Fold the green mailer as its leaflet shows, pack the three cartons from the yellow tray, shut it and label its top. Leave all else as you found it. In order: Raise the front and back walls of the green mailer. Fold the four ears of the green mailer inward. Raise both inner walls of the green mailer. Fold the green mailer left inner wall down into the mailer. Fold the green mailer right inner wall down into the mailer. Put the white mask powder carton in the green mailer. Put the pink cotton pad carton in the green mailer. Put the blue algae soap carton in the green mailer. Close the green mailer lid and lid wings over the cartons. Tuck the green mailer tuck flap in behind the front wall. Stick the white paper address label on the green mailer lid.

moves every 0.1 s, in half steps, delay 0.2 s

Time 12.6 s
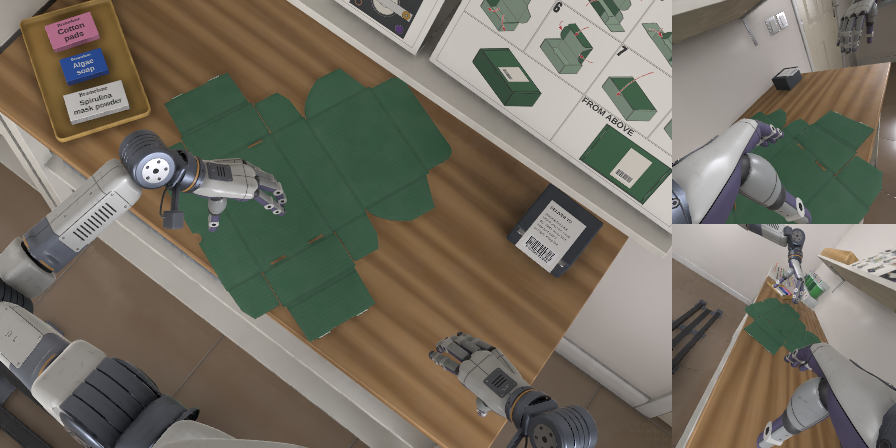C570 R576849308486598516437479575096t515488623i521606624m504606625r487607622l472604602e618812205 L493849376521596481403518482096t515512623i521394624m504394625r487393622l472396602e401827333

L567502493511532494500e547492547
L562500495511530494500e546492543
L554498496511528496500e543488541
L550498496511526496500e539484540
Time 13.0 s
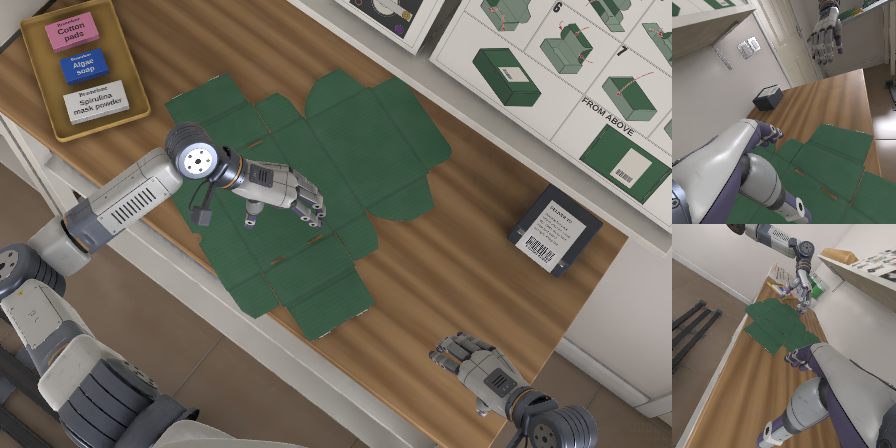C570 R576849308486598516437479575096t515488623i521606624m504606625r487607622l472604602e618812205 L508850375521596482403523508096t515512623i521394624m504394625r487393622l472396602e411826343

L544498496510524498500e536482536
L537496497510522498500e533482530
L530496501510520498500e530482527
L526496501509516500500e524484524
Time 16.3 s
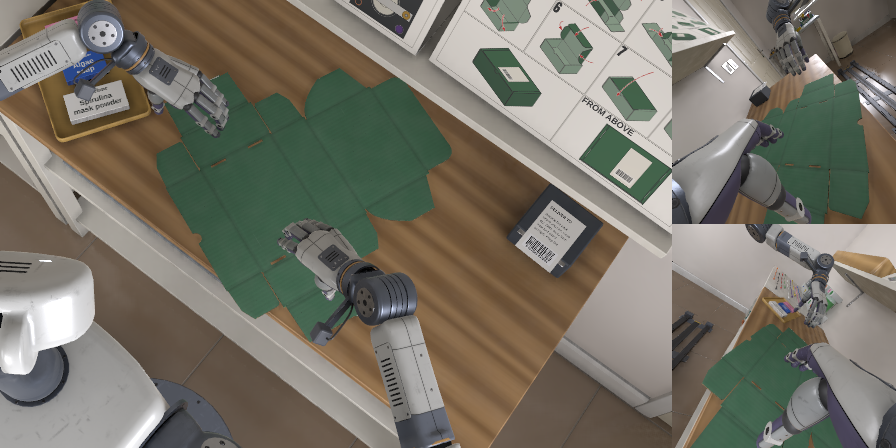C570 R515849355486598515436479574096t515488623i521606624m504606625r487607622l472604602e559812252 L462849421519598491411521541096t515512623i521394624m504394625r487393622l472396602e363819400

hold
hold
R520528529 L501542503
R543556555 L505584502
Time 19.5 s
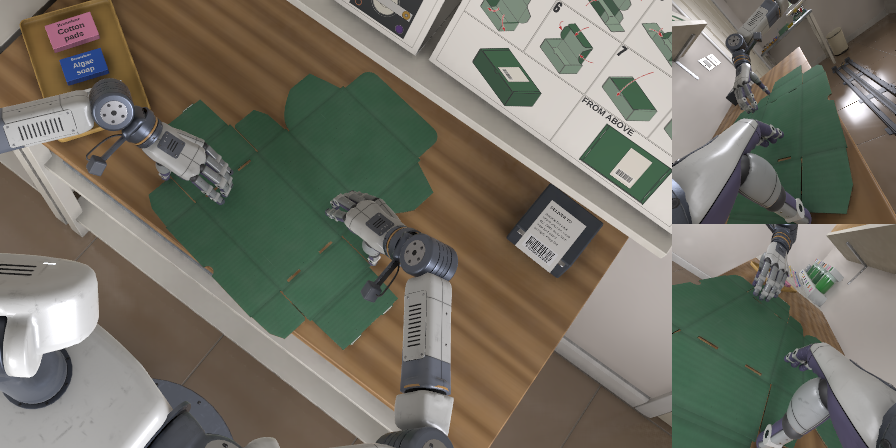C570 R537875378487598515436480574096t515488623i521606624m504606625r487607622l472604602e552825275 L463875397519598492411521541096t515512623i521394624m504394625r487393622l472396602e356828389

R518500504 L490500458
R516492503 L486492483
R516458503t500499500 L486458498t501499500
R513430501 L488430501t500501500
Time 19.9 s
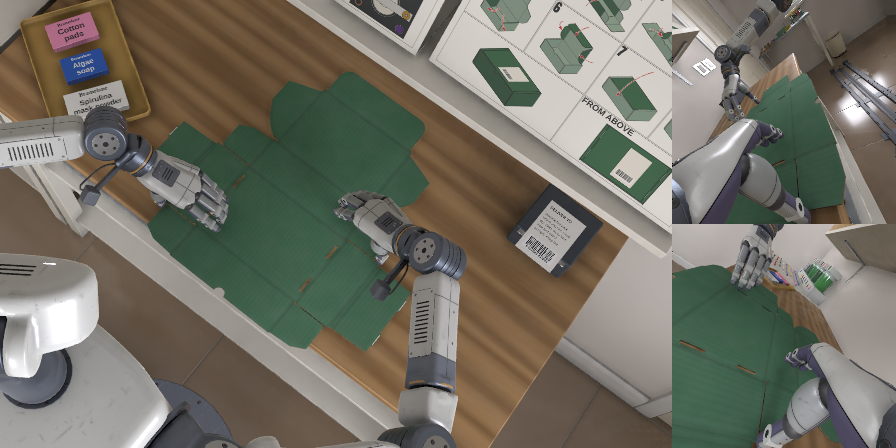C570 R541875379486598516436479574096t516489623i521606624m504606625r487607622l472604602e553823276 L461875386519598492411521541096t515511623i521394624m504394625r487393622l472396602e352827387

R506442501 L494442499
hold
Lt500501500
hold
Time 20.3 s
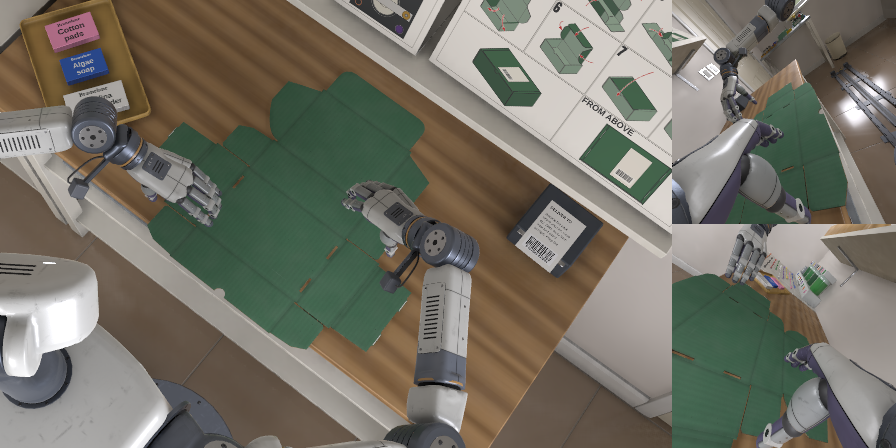C570 R543864379487598516436479574096t515488623i521606624m504606625r487607622l472604602e555820276 L459864386519598492411521541096t515512623i521394624m504394625r487393622l472396602e350823389

hold
hold
hold
hold
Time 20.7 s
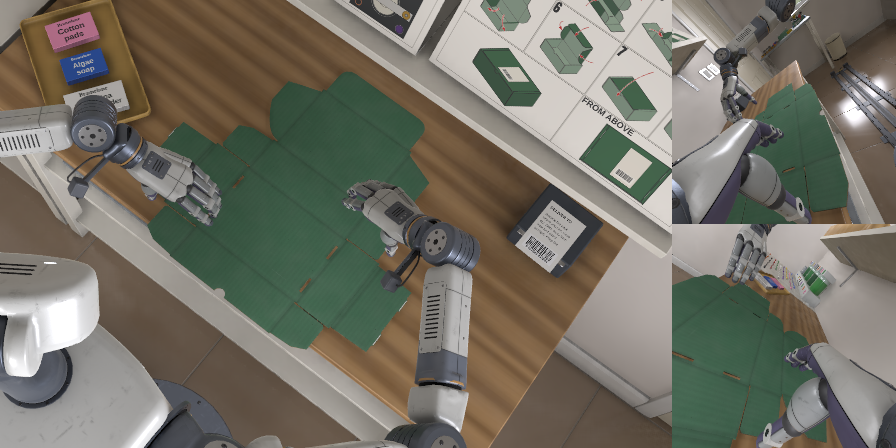C570 R543865379487598516436479574096t515488623i521606624m504606625r487607622l472604602e555820276 L460865386519598491411521541096t515513623i521394624m504394625r487393622l472396602e350823389

hold
Rt505503501i500503499
Rt531522502i501513494m500508499r500503499
Rt555552490i503522488m500522495r499512496l498504497
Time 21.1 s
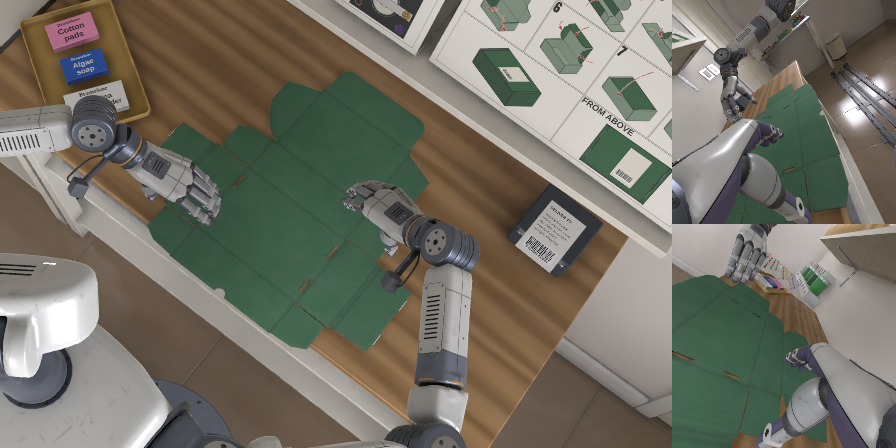C570 R543865379486598516436479574096t517488623i521606624m504606625r487607622l472604602e555820276 L460865386519598491411521541096t515512623i521394624m504394625r487393622l472396602e350823389

Rt552578470i505531477m500535486r497524488l494507495
Rt517587454i504525480m500531484r496527484l491513489
Rt485567460m500519487r497519487l491515486
Ri501506494m501510491r498510492l494511489
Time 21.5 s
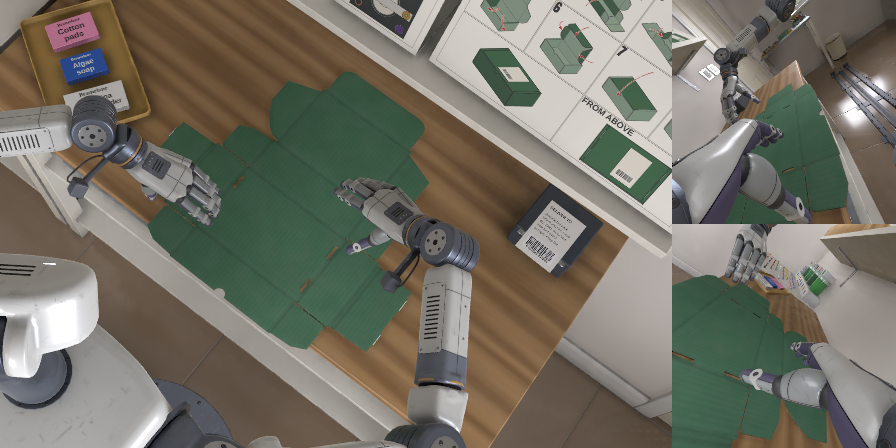C570 R543865379487598516436479574057t579566597i525636605m504641613r485630611l467609599e555820276 L460865386519598491411521541096t515512623i521394624m504394625r487393622l472396602e350823389

Rt487514490i501503496m501507493r499508492
Rt494505497i501503496l498504496
Rl498505494 Lm500501500
Rt498501501i500501499 Li498500500m500515500r500508501l500501501
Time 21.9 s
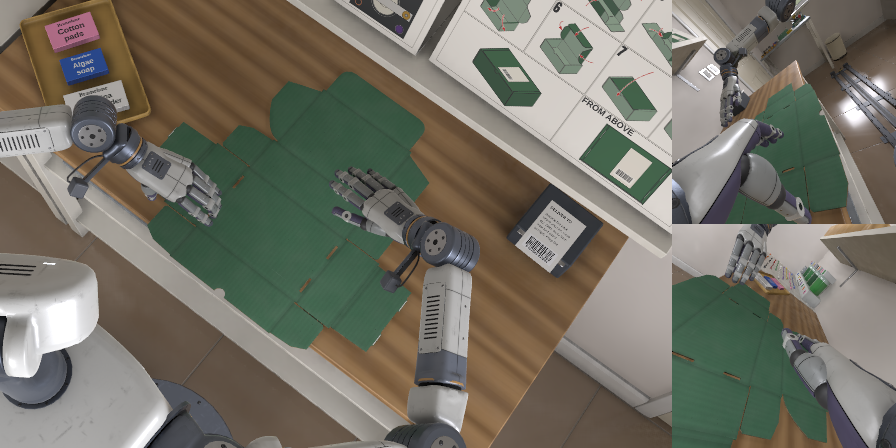C570 R543865379486598516436479574029t558603573i527643598m505653603r483643599l461619591e555820276 L460865386519598491411521541096t515512623i521394624m504394625r487393622l472396602e350823389

Li496500500m500547485r500538496l502520507
Li495500500m501554465r502563471l505552498
Rt499500501 Lm502540454r502552450l507562471
Rt500499501 Li498500500m502517465r502525452l505540452
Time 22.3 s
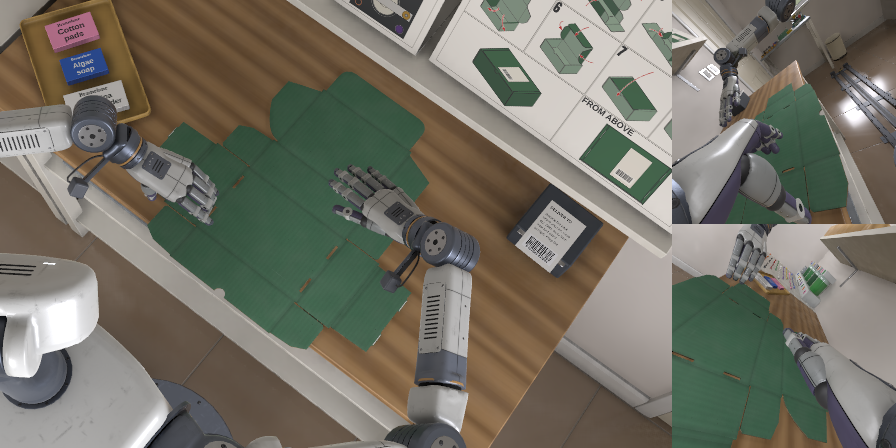C570 R543865379487598516436479574029t556604574i527644597m505653602r483644598l460621588e555820276 L460865386519598491411521541080t515512623i517394624m504440609r487435615l474422609e350823389

Lr501504474l502512464
Rt499500500 Ll500499483
Rt500500499
R499514506501494503500 L511504485500494500500t500488502i500511502r500500499l500500497
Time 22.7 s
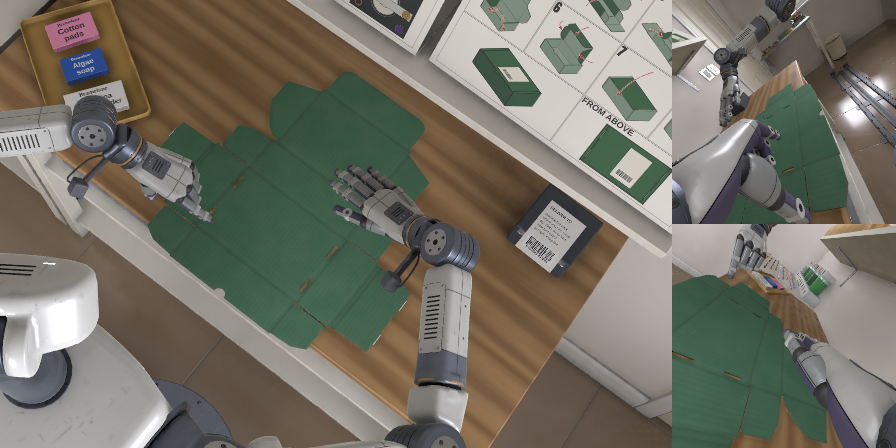C570 R543865379487598516436479574030t555604575i527644597m505653602r483644598l460621588e555820276 L460865386519598491411521541072t515512623i515395624m506457575r490460567l479461562e350823389

R500542515506480507500t501500500 L526512461499480497500
R499564522507470508500 L540518441500470496500t500487501i500513500
R497572525508468510500l500499500 L542520436500466496500t500491496i500511492
R497570525508470510500t499500500 L543520434501464494500t500491491i500511488
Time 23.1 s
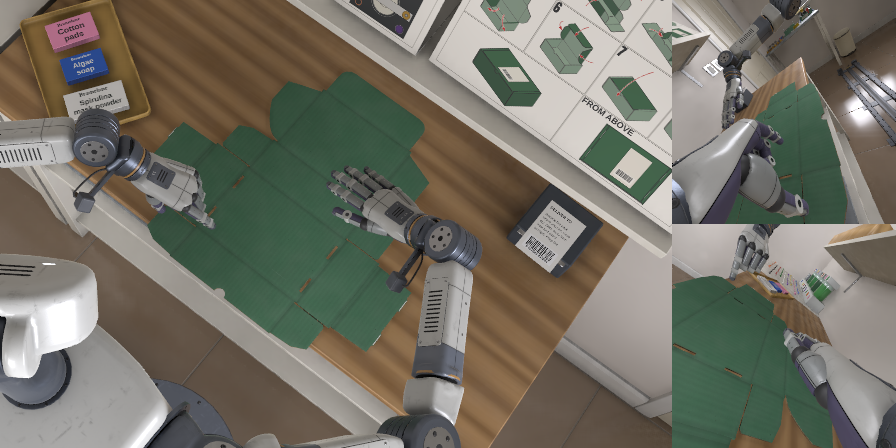C570 R542872382481597517428475565030t556604574i527644597m505653602r483644598l460621587e551823283 L464867379521598494407522530053t515500625i515407626m506457574r490460566l478461560e351827386

R496570523507472508500 L542518436501464494500t500489484i500511484
R497564516506480505500l499504495 L544518437501464494500t501491486i501510489
R499558508504488502500 L544518437501464494500t501489490i501510494
R502548501500496500500 L543518438500464496500t500497498i500499500r500500499
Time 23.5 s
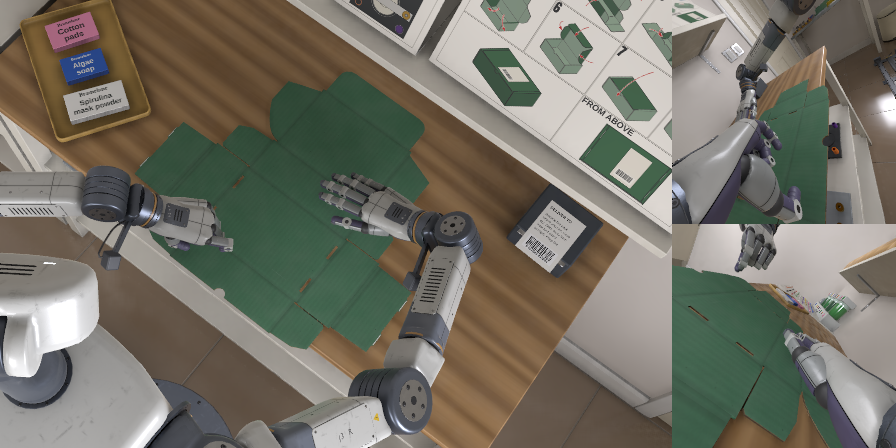C570 R541886386471594517419466548030t555604574i527644597m505653602r483644598l461619590e542825301 L474871366526597499404526506031t516486610i516424609m506457574r490460566l478461560e357843372

R503538499 L544518437500464496500t500489497i501508497m500500498r500499498l501499498
R502524501 L544520437502464495500t500496499i500503500m500499500r500499500l501500500
Ri500501499l500502497 L542520436502466495500r500500501
R501510498m499498503r499499501l500502497 L533516451502474496500t501500500m500500501l500500501
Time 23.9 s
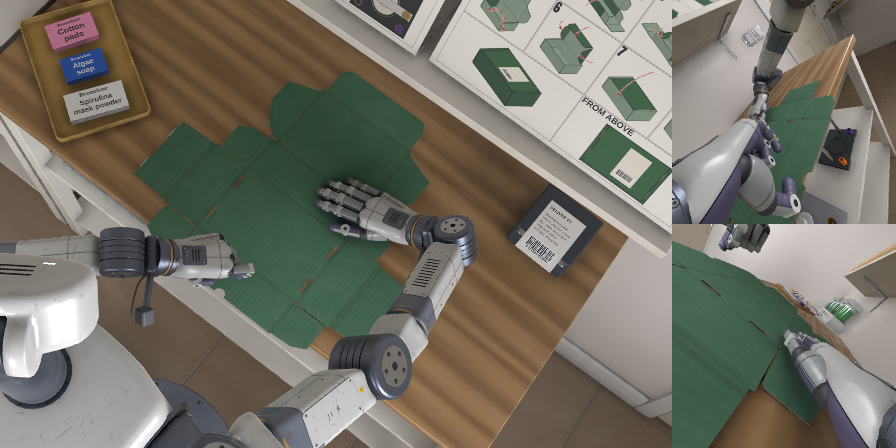C570 R541893387469594518419465546031t555604574i527645596m505655600r483646596l460621588e536823310 L483875353529595506406530481017t516476606i517431607m506457573r490460565l479461559e366857345

Rm499497503l500502497 L519508478501486498500t501499499i501504498m500500499r500500499
Ri500499501m499498503l500502496 Lt501492498i502510496m500500497r500500497l500500498
Rm499496504r500498502 Lt500500501i500499500m500500501r499500500l501500500
Rm499497504r500497503l499502496 Li499495502m500500501r500500501l500500501
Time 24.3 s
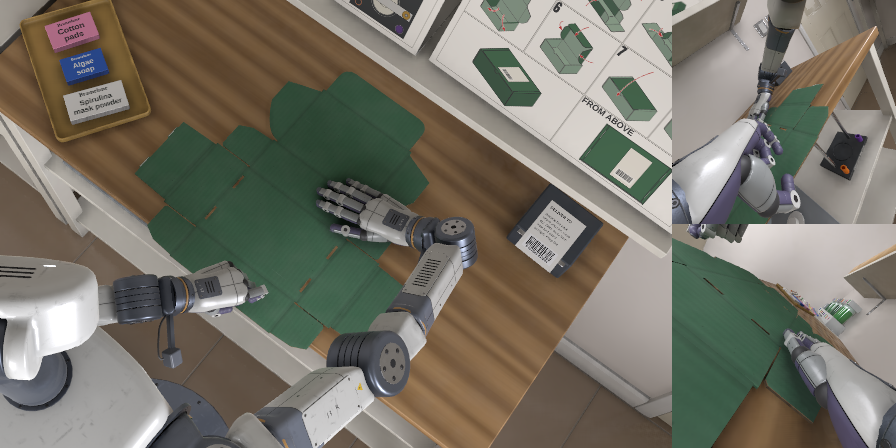C570 R541893387469593518419464546032t555604574i527646595m505656599r482646596l461622587e536824310 L487877346530595510410531470014t517474605i518435606m506456573r490460565l479461559e371860330

Rm499495505l499502496 Ll500500501
Ri500498502m499496504l499502496 Lt500502500
Rr499497503l500499500 L501500503
Ri500497503m499495505r499497504
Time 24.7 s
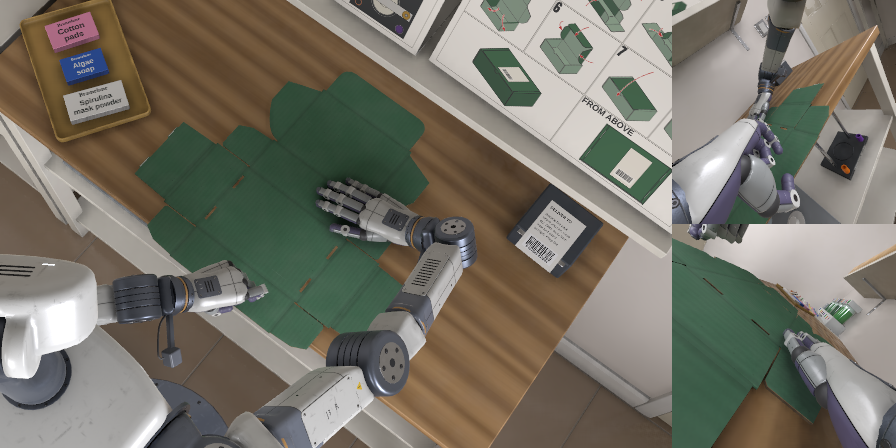C570 R541893387469593518419464546031t555604574i527645595m504655600r482646596l460622586e536824310 L487877346530595510410531470017t517476607i517430608m506456574r490460566l479461560e371859330

Ri500496503l500501499
Rm500495505r500497504l500502497
Ri500496503m500496505
Rl499503496 Li503506503
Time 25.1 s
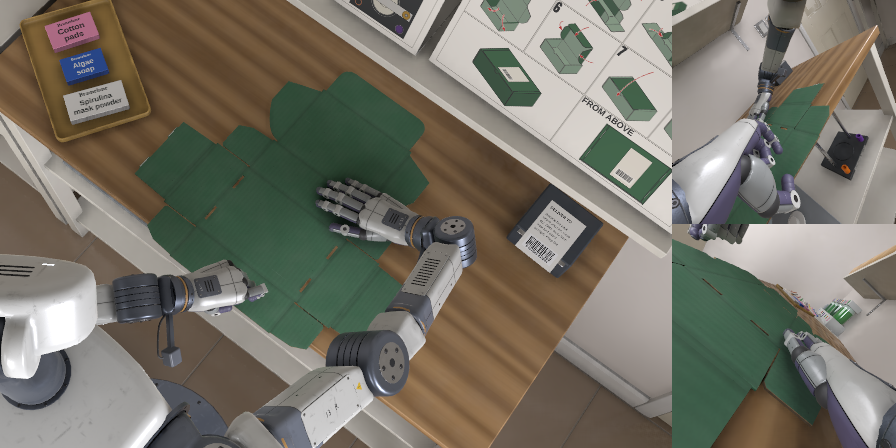C570 R540893387469593519419464546030t555604574i527643596m504654600r482645597l460621587e536824310 L487877347530595510410531470018t517476606i517430608m506456574r490460566l479461560e371860330

Rl499503497 Li504508499
Ri500498503m500495506l499502498 Li504510495
Rr500498502 Li502510494
Ri500497504 Li501510494
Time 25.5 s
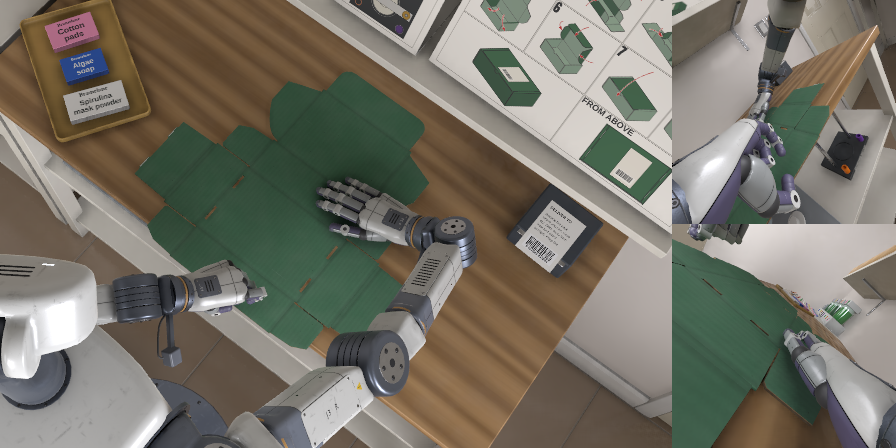C570 R541893387469593519419464546030t555604574i527643596m504654601r482645598l460623585e536824310 L487877347530595510410531470014t517476606i521438607m506456574r490460566l479461560e371860330

Ri500497504 Li500509493
Rm499494506 Li500508493
Ri500496505 Li499508492
Ri500497504 Li500507492
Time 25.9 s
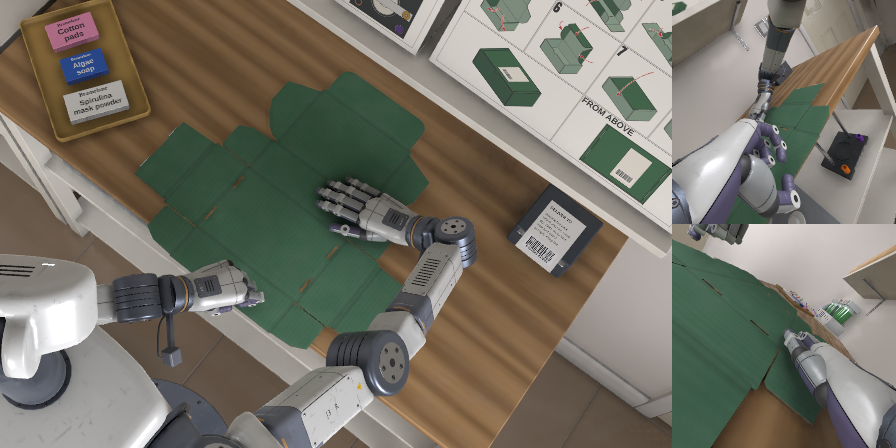C570 R541893387469593519419464546030t555604574i527643597m504654601r482645598l460623586e536824310 L487877347530595510410531470008t517476606i521450598m506456574r490460566l479461560e371860330

Rm500494506 Li501506492
Ri500498503 Li499505491
Rm500494507 Li499505491
R503512499i500498502 Li498504491
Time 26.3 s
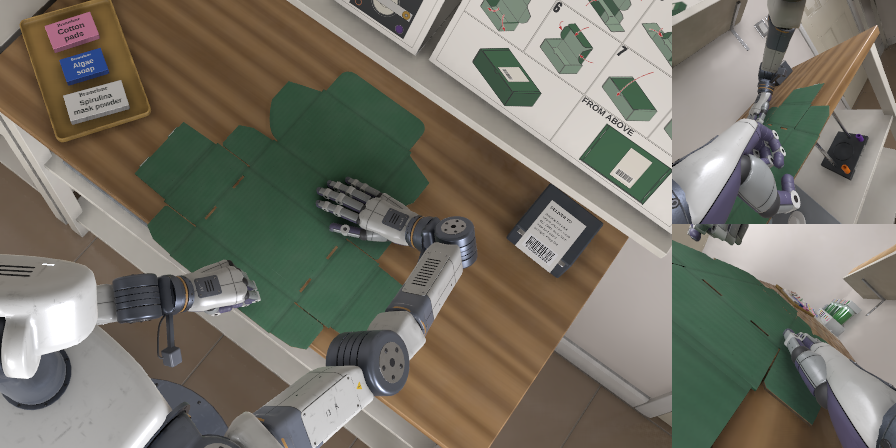C570 R541893387469593519419464546030t555604574i527643597m504653601r482645598l460623586e536823310 L487877347530595510410531470004t517476606i522458587m506456574r490460566l479461560e371860330

Li499503491
Ri500498502 Li499503491
Ri500497503 L502504501i500502492
L502528501i500500494
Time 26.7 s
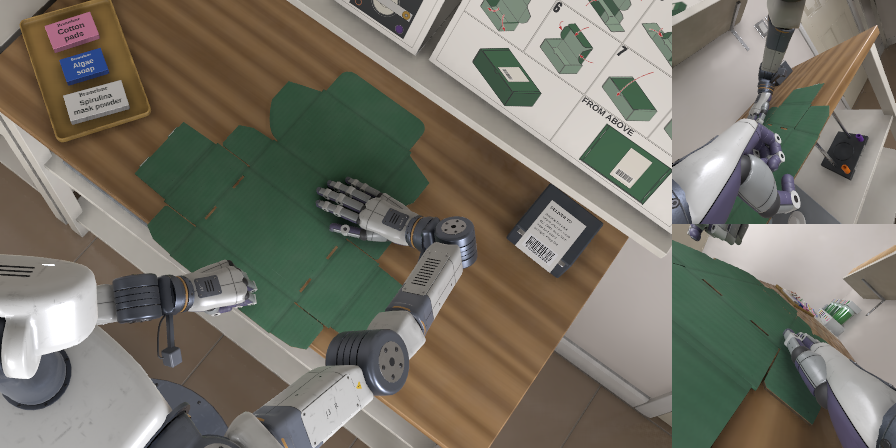C570 R541893387469593519419463546030t555604574i527643597m504654602r482645598l460623586e536823311 L487877347530595510410531470001t517476606i520463575m506456574r490460566l479461560e371860330

L501550503i500499496
L506546511i500498497
L513526519i501498497
L521508522i501497497
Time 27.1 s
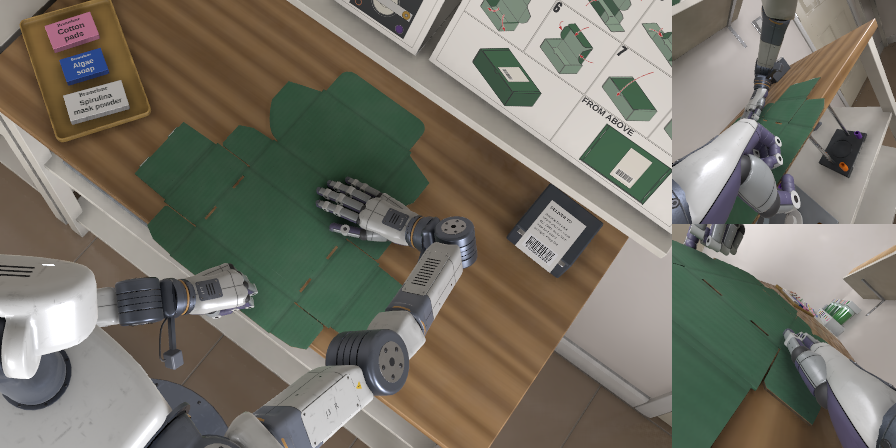C570 R540893387469593519419463546030t555604574i527643597m504654602r482645598l460623586e536823311 L488884347530595510410531470002t517476606i520463568m506456574r490460566l479461560e370859330

L519494522499502502500i501497497
Ri500498502 L511478514498504504500i500497497
Rm500493507 L506460507499506506500
L506442505498508510500
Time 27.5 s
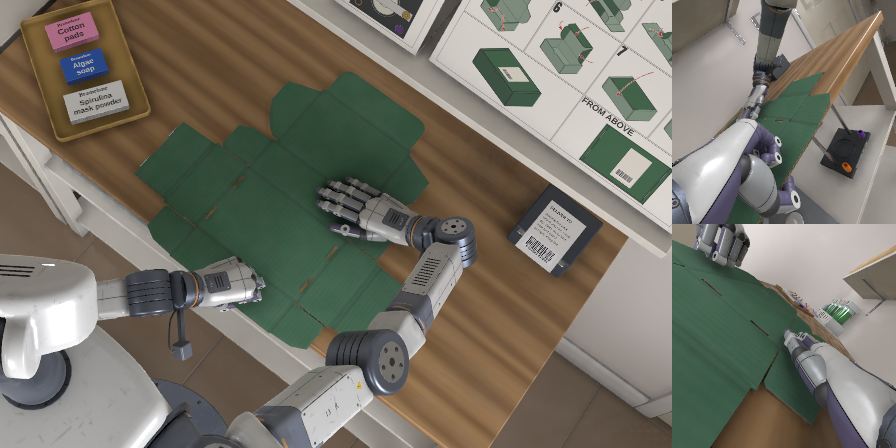C570 R541893387469593519419463546030t555604574i527643597m504654602r482645598l460623586e536823311 L491883351529595509409530471004t517477606i521459564m506456574r490460566l479461560e374860335

Ri500498503r500499501 L511426509496512514500
L519416517495514515500e574500579
L524412524496514518500e591488605
Ri500498502 L531412534495512520500e604468628
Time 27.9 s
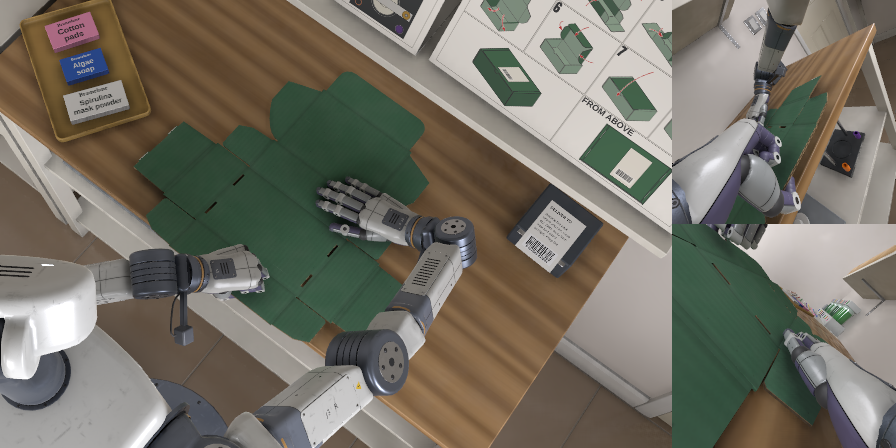C570 R540893387469593519419463546030t555604574i527644597m504654602r482644598l460623586e536824311 L492869352521598505405522478005t518478607i521458563m506456574r490460566l479461559e384861345

Ri500499501 L536414542495510522500e609444643
Ri500498502 L541420549496510524500e606424640
L545426556496510524500e599412621
Rt502500500i500497503 L550434560496510524500e589406604
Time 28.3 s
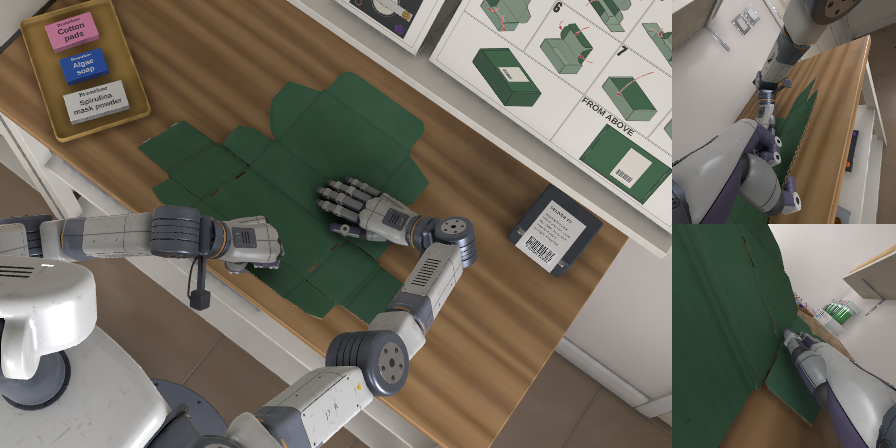C570 R540893387469593519419463546030t555604574i527644596m504654601r482645598l460623586e536824310 L498852360507600502401507485005t518478607i521458563m506456574r490460566l479461559e404851372

L550444560496508523500e573402590
Rt502500500 L548452559497508521500e559400579
L543462555497506516500e544408564
Rt503499501 L526478534498504510500e524442535
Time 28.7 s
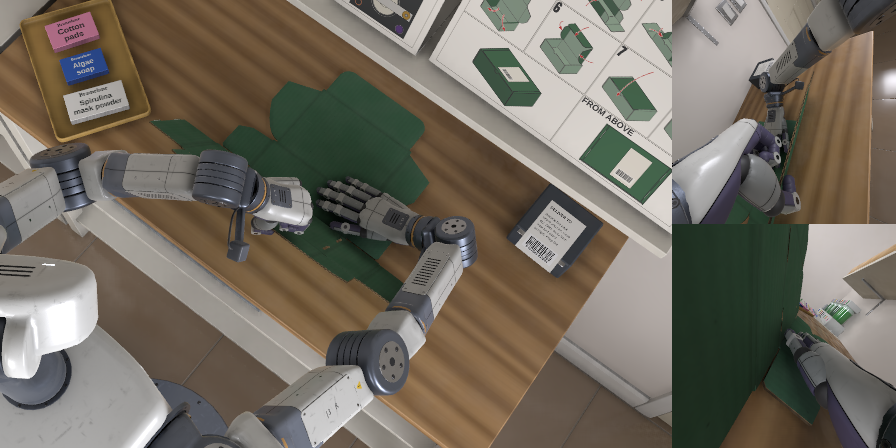C570 R541893387468593518419463546028t553605574i527643597m505653602r483645598l460623586e536823311 L507840371491600500401491491005t518478607i521458563m506456574r490460566l479461559e420831391

Rm499493508 L509492513
Rt506497501r499500501 L501498503
Rt509496501i499498502
Rm498493507
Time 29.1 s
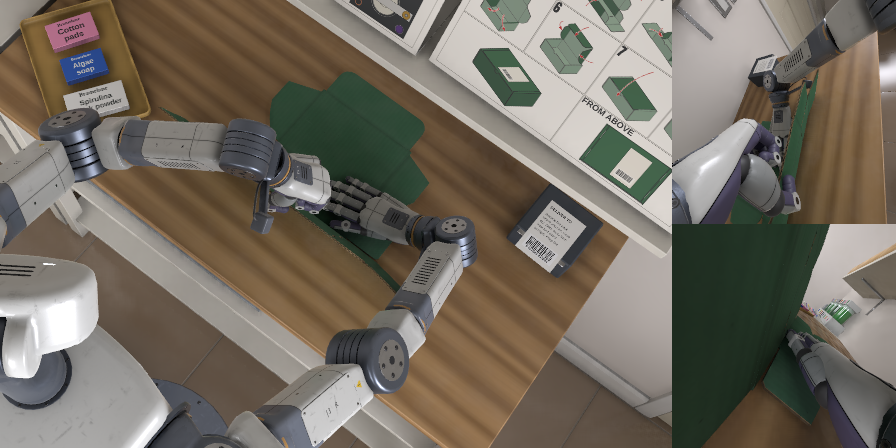C570 R541893387468593518419463546028t552606574i527643597m505654602r483645598l460623586e536823311 L510837375486599499401486493005t518477607i521458563m506456574r490460566l479461559e423824396

Rt505497501m498494506r500501499 L499504497
Rt506497501i499498503r500500499 L481518478501496492500
Rt507497501m498493507r500502498 L462534454503494484500
Ri499498502m498493507r500500499 L451548443502492481500
